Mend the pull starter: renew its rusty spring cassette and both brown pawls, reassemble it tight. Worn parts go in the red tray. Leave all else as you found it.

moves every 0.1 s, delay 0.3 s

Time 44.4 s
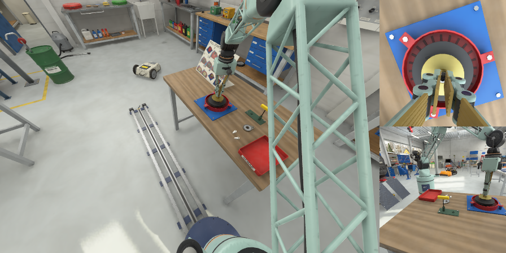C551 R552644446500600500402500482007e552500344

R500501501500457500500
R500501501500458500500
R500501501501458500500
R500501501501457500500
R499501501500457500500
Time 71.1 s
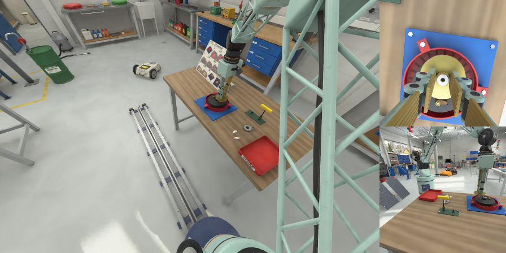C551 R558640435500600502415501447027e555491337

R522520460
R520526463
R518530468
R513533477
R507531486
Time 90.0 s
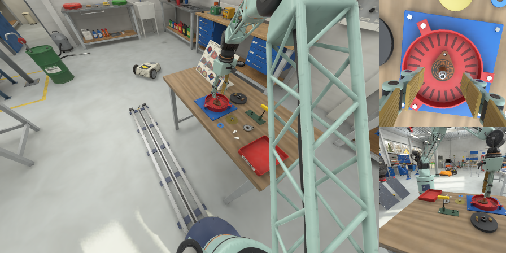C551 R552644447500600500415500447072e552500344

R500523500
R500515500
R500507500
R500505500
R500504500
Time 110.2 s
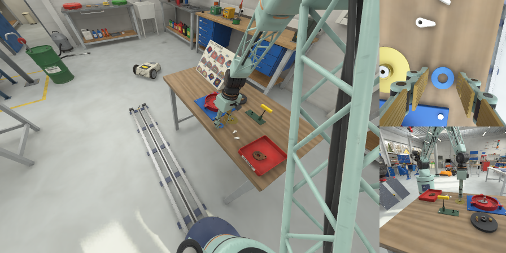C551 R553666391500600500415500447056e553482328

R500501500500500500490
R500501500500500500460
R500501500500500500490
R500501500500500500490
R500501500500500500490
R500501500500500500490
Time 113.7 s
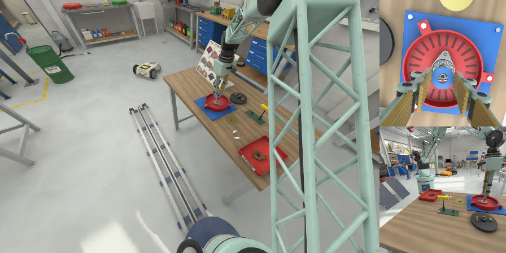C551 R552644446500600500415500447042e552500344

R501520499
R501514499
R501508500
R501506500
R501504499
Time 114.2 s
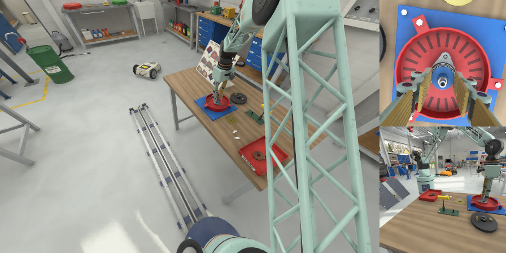C551 R552655446500600500415500447042e552505348

hold
hold
hold
R501500500499500500510
R501500500500500500509
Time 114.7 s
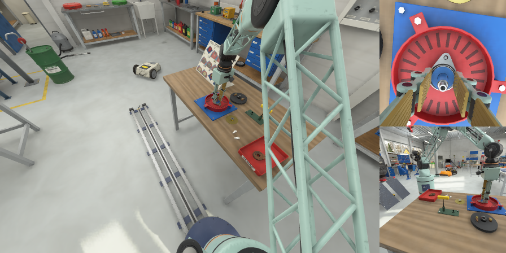C551 R552658446500600500415500447042e552507349

hold
hold
hold
hold
R500495500
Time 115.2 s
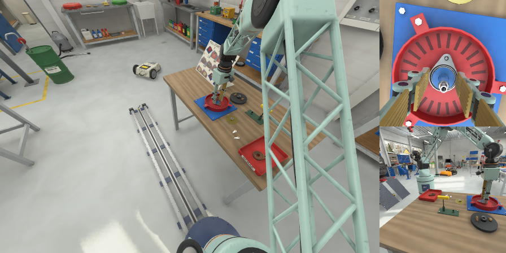C551 R552658446500600500415500447052e552507349

R500490500
R500484499
R500480500
R500474500
R502470501499500500494
R513473505
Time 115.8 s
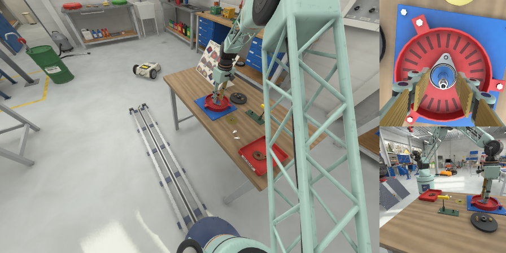C551 R552654446500600500415500447052e552505347

R527482510
R539495514
R545502516
R547507518
R547510517
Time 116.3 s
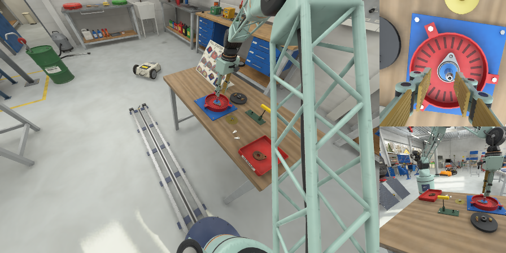C551 R557641448500600500415500447046e555500344

R546513517
R547515516
R545518516
R542519515
R532520512
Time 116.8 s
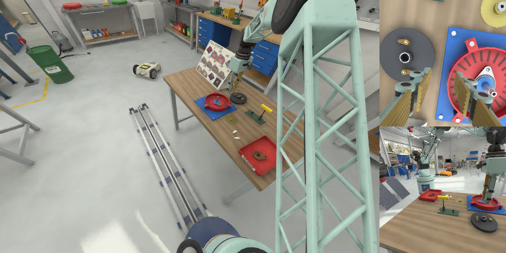C551 R581644457499600499415498447046e569512351

R520518508
R509511503
R503504501
hold
hold
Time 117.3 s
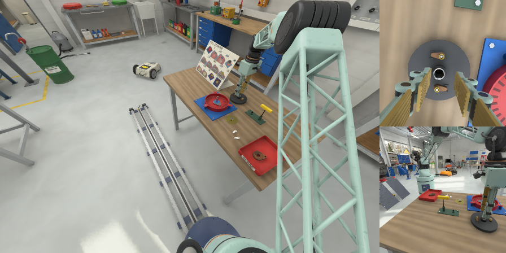C551 R599653464498600499415498447046e580526357

R500501500
hold
R500502500
R501503500
R501508499
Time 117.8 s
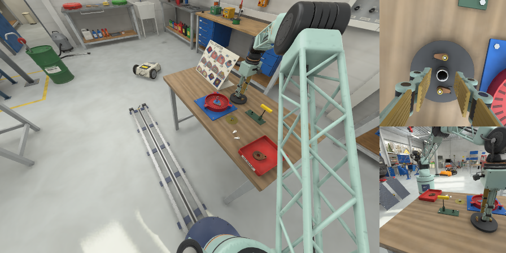C551 R600655464500600500415500447046e580526357

R501512499
R500514500
R500511501
R500507500
R500505500
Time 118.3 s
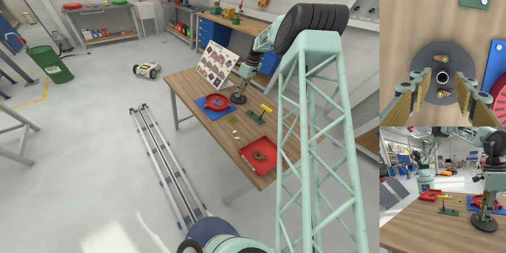C551 R600657464500600500415499447046e580527358

hold
R500502500
R500500500500500500460
R500500500500500500460
R500500500500500500460
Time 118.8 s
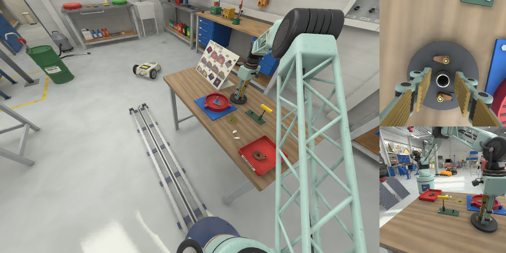C551 R600662464500600500415500447046e580529358

R500500500500500500460
R500500500500500500468
hold
hold
hold
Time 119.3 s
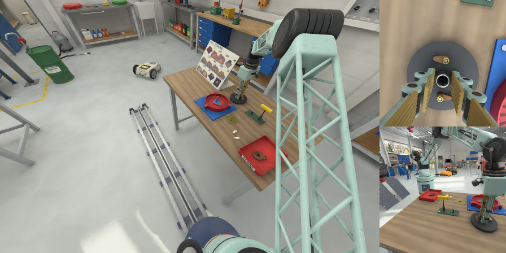C551 R600662464500600500415500447031e580529359

R500498500
R499493499
R493478498
R485464495
R474457491
R464462487
R455470484
R451476483
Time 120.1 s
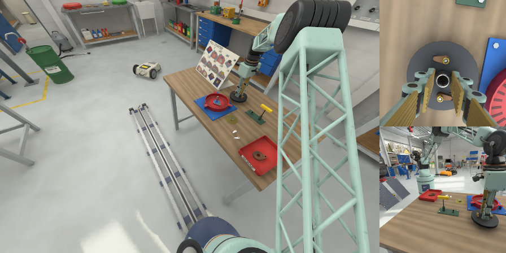C551 R597654463500600500415500447031e578523356

R449481483
R448484482
R447490482
R449495482
R460503486
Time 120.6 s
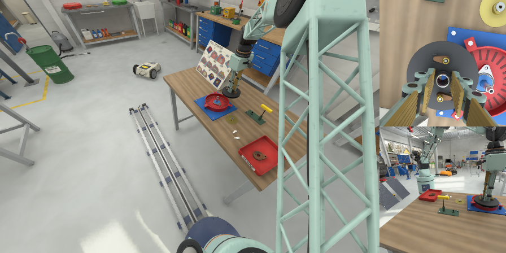C551 R572638454501600501415501447031e562503346

R472508490
R486507496
hold
hold
hold
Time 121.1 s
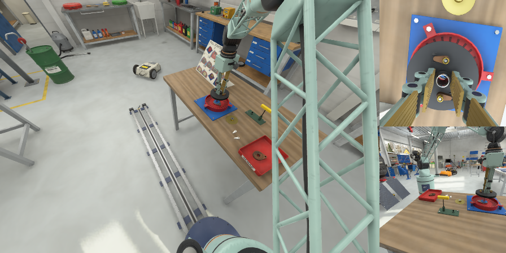C551 R553638447501600500415501447031e552498342

R500500500
R500500500
hold
R500500501
hold
hold
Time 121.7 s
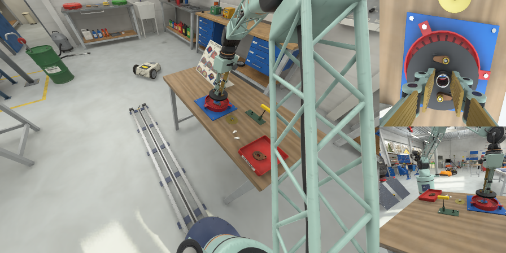C551 R552639446500600500415499447031e552498343

hold
R500502499
R501506499
R501513499
R500520500
R500523500
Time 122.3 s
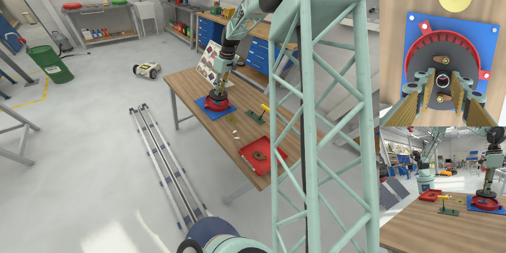C551 R552639447500600500415500447031e552498343

R500522500
R500516500
R500512499
R500508499
R500506500
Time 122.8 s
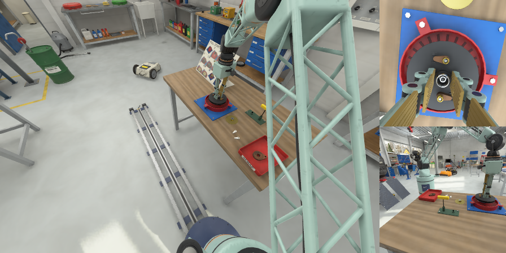C551 R552649446500600499415499447031e552503346

hold
hold
hold
hold
R500500500500500500511
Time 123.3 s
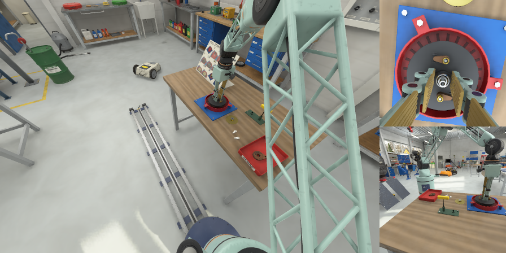C551 R552653446500600500415499447031e552505347

hold
hold
hold
hold
hold
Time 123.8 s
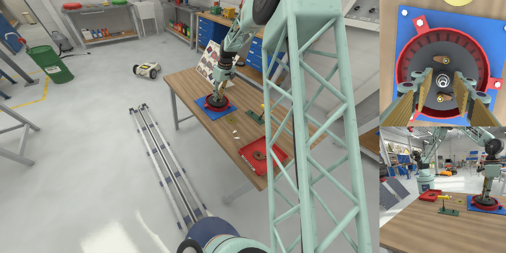C551 R552653446500600500415500447042e552505347

R500498500
R500494500
R500490500
R500487500
R500483500
R501479498500500500482
R506480489
R512485479
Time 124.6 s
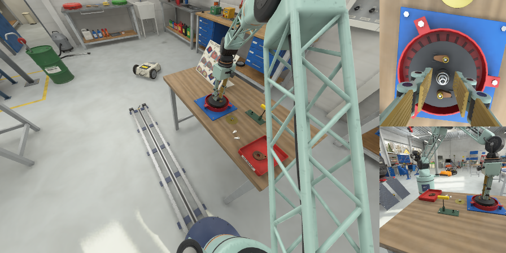C551 R552650446500600500415500447042e552503346

R512500480
R508513487
R503516495
hold
hold
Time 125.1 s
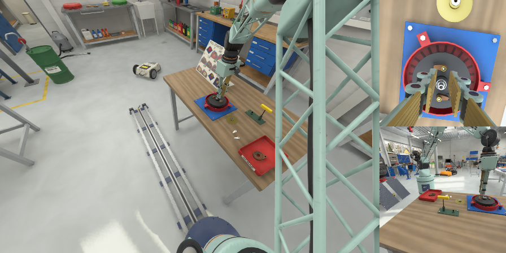C551 R556643440499600501415500447024e554495340

hold
R500505500
R500508500
R501511501
R501510500
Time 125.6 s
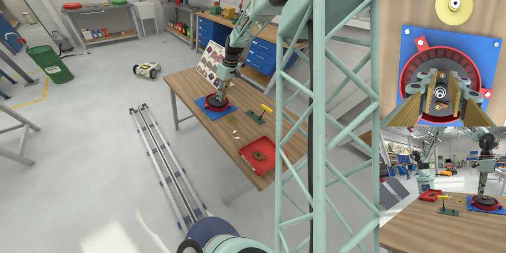C551 R556646439500600500415500447024e555496341

R500507500
R500505500
R500503500
R500503500
hold
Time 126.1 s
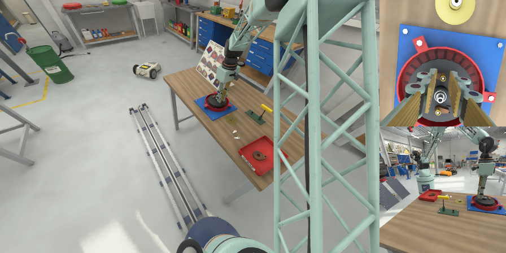C551 R557651439500600500415499447024e555498343

hold
R500500500500500500476
hold
hold
hold
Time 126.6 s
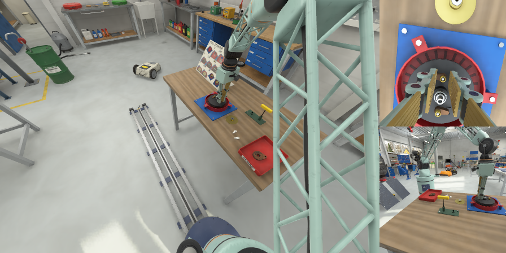C551 R557652439500600500415500447024e555498343

hold
hold
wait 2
R500497500
R500494500
R500491500
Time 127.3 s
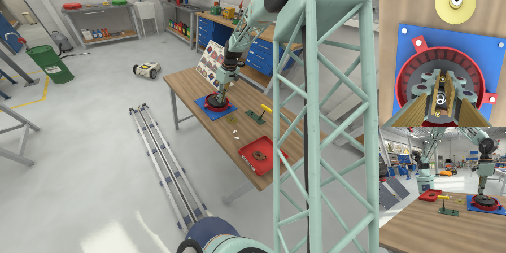C551 R557652439500600500415500447010e555498343

R499489500
R493484497
R486482494
R479492491
R476506490
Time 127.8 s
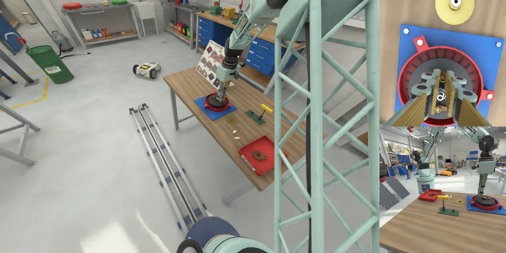C551 R556647438499600500415499447010e554496341

R481518492
R489521496
R496518498
R499513499
R500507500
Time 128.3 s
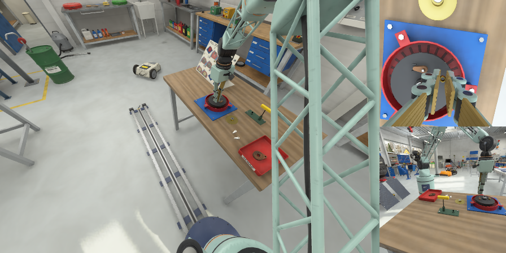C551 R547648435501600500415500447010e549494339

R500506500
hold
hold
hold
hold
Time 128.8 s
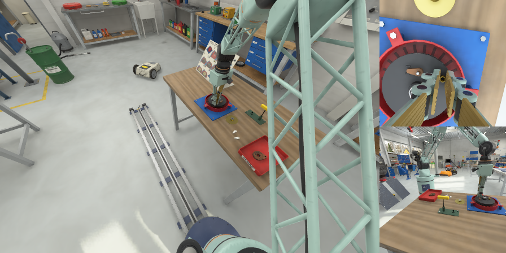C551 R546654434500600499415499447010e549497341

R500500500500500500510
hold
hold
hold
hold
hold
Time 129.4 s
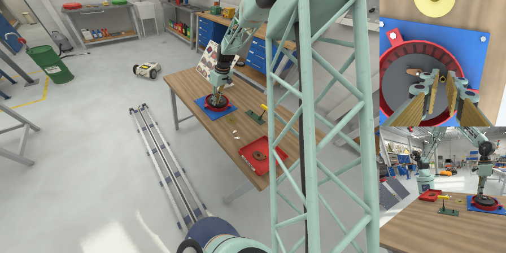C551 R546654434500600500415500447021e549496341

R500496500
R500492500
R500486500
R501482501500500500519
R505476503
R511475505
R521486509
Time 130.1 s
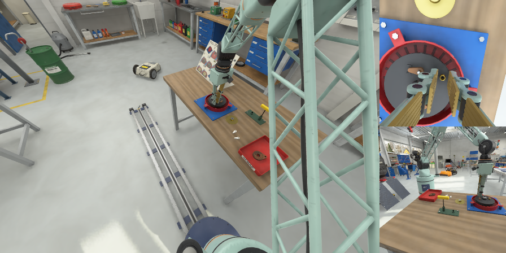C551 R546651434500600500415500447021e549495340

R528501513
R526513512
R516515508
R507509503
R503504501
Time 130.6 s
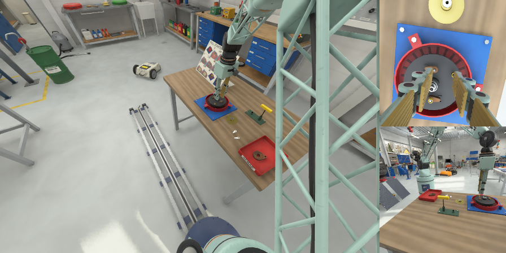C551 R555643439500600500415499447040e555495340

hold
hold
R500507500
R500512499
R500514499
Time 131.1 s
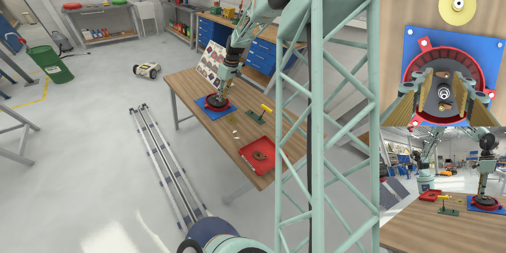C551 R558646440499600500415499447040e556497342

R500509500
R500506500
R500505500
R500504499
hold
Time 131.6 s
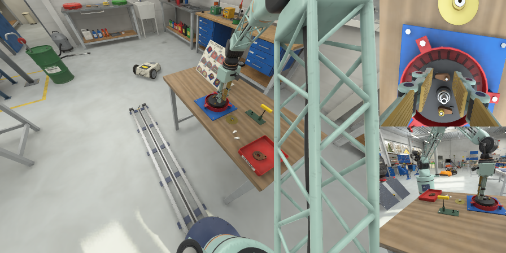C551 R558651440500600500415500447040e556499343

hold
hold
R500500501500501500460
hold
R500501500500500500500
hold
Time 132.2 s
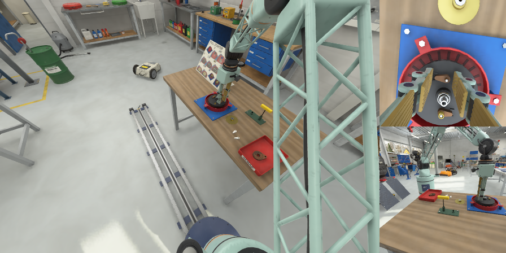C551 R558653440500600500415500447040e556499344

hold
hold
hold
hold
R500496500
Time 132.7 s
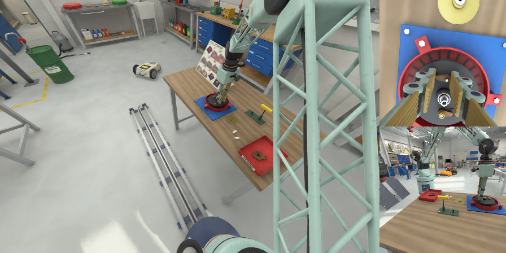C551 R558653440500600500415500447028e556500344

R500492500
R500486500
R501482499
R506474490500502500500
R512470480499503500500
R519475468499504500500
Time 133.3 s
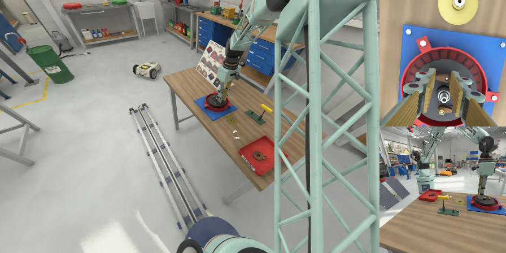C551 R558649440500600500415500447028e556498342

R524484460499504500500
R527492455499504500500
R528495454498505500500
R528500454497505500500
R528502454497504500500
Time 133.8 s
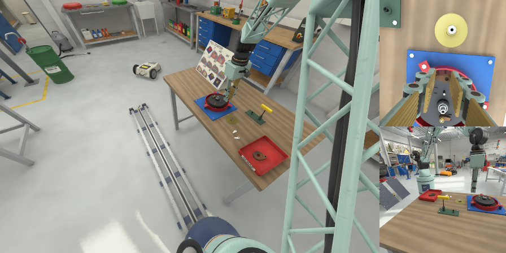C551 R569637423500600502412501453028e561481328

R528503453498504500500
R528504454498505500500
R528506453498505499500
R528506454498504499500
R528507454498504499500
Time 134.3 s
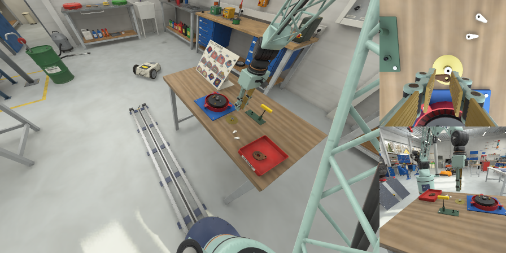C551 R582638402499600501408500460028e568473317

R528507455498504499500
R527509455498505499500
R527509455498505499500
R528510455498504499500
R528511455498504500500
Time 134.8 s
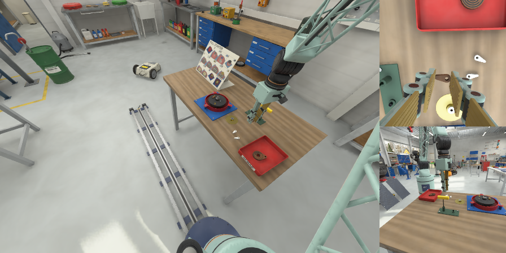C551 R598642376499600501405499469028e579465304

R527511455499505500500
R527511454499505499500
R527512455498504499500
R526513457498504499500
R521512465498503499500
